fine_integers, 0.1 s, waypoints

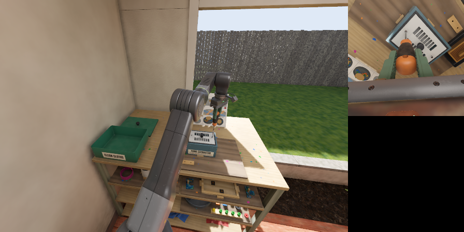R 444 -583 1147, 0 1 -100, -25 97 0, 31. Camera -87 -41 1577, 77 -37 -52, -43 -90 0
44386,-58326,114699,-3903,31142,83,3095

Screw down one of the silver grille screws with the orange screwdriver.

44325,-58236,114403,4275,31077,82,2132
